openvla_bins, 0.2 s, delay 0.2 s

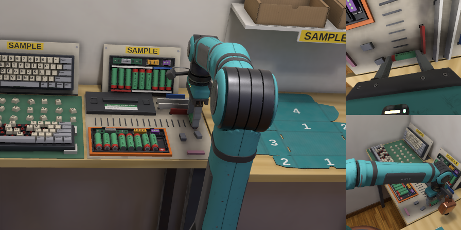R 62 5 1753, -12 85 51, -15 -52 84, 64. Camera 917, 12 -85 -51

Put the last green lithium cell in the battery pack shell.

127 119 119 129 128 128 125
